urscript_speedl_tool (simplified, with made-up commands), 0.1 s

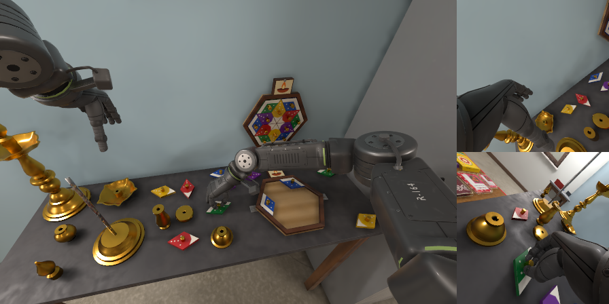R -33 530 352, 0 100 0, -97 0 -23, 6, tips 13 29 104, 20 49 105, 5 48 105, -8 34 54, -18 33 49. L -243 210 312, 0 100 0, 22 0 -97, 81, tips 13 10 103, 18 -89 104, 3 -90 105, -11 -90 102, -24 -88 86. Base. Camera 553, 0 65 76, 100 0 0

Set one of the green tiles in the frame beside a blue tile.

right: speedl(in_tool([0.000, -0.004, -0.046, 0.07, 0.03, 0.08]), a=5)
right: rq_move(255)
right: set_thumb([-0.001, -0.009, 0.005])
right: set_index([-0.002, -0.012, -0.009])
right: set_middle([0.000, 0.000, 0.000])
right: set_ring([0.000, 0.000, 0.000])
right: set_little([0.000, 0.000, 0.000])
left: speedl(in_tool([0.000, 0.000, 0.000, 0.00, 0.00, 0.00]), a=5)
left: rq_move(0)
left: set_thumb([0.000, 0.000, 0.000])
left: set_index([0.000, 0.000, 0.000])
left: set_middle([0.000, 0.000, 0.000])
left: set_ring([0.000, 0.000, 0.000])
left: set_little([0.000, 0.000, 0.000])
set_base([0.000, 0.000, 0.00])
